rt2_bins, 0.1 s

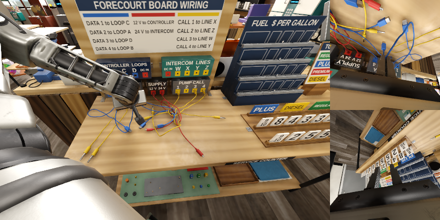R 445 -330 241, 64 0 -77, 0 100 0, 27. L 376 375 124, 40 46 -79, -75 66 0, 2. Base. Head 32 43. Camera 111 43 472, 62 38 -68, 52 -85 0

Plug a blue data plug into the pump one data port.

0 128 128 128 128 128 128 191 128 128 128 128 128 128 255 128 128 128 128 128
